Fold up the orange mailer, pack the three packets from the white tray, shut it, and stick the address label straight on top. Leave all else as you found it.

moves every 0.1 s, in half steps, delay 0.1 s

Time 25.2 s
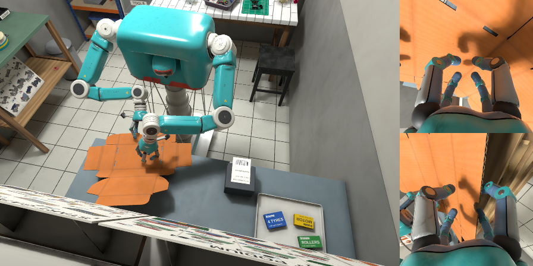C557 R424738400501558419570557542054t500466623i534500623m500534623r466500623e351707452 L436729368473595484594522474030t500522623i522500623m500478623r478500623e519693393

hold
R496498501 L500506502
R488498499 L500514500500498498500
R482498500500498500500 L498520500
R480498500 L498520500500498500500
R480498500 L500518500
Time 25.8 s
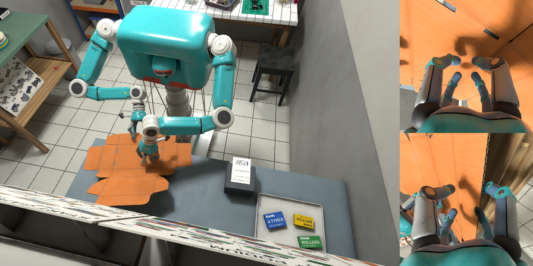C557 R421738400502559419570557543054t500466623i534500623m500534623r466500623e348706453 L435733368474595484594521475030t500522623i522500623m500478623r478500623e519694394

R480498500 L500514502
R478498499500498500500 L500512502
R478498499 L500516502
R480498498 L500520502t500501501
R486500499 L500522502
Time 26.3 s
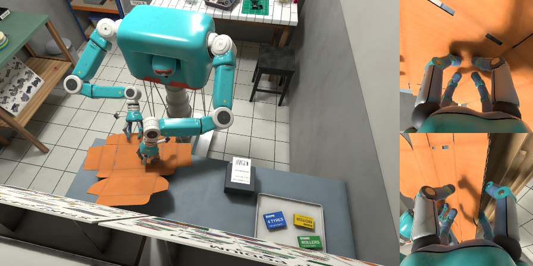C557 R415738399503558419569557544054t500466623i534500623m500534623r466500623e342703456 L436735368474595483594522475029t500521622i520500622m500478623r478500623e519695394

R492500498 L500522502t500502502i502500501
Li503500502
Lt500503503
Lt500504503i504500502
hold
Lt500505503i505500502
R498498498 Li505500503
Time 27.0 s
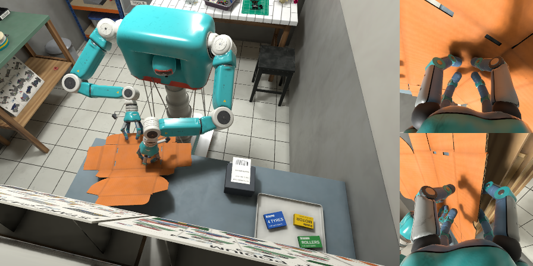C557 R414738399503558419569557544054t500466623i534500623m500534623r466500623e341703457 L436735368474595483595521475028t500520622i519500622m500478623r478500623e519695394

R498500498 Lt500506504i506500503
hold
Lt500507504i507500503
hold
Lt500508504i508500503
R498488498
R498472500 Lt500509504i509500503
R498460498
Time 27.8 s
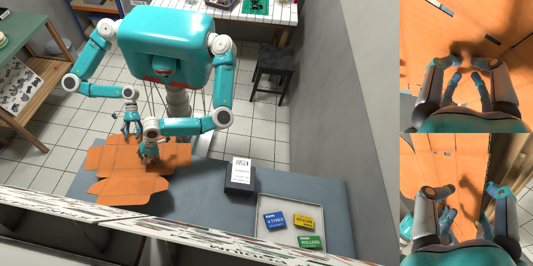C557 R414735399503558419569557544054t500466623i534500623m500534623r466500623e341702456 L436735368475595482595521475028t500519623i520500623m500478623r478500623e519695394

R499458494 Li510500503
R501458488 Lt500510504
R502458482498500500500 Lt500510503
R501460476i497500499 Lt500511503i511500503
R501464467m500497500 Li512500503
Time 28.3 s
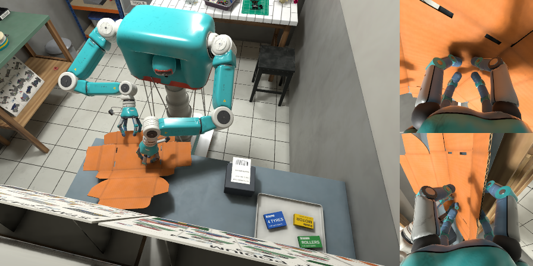C557 R413726396503558419569558544057t500466623i537500624m500536623r466500623e341697452 L436735368474595482595521475028t500520623i519500622m500478623r478500623e519695394

R502470462498500500500i496500499 Li512500504
R505474458496500499500i495500499m500496500 Lt500511504i513500504
R504482454500500498500m500495499 Lt500512504
R503490447506500499500m500493499 Li513500504
R501500447510500500500i499500500m500492498 Li513500504
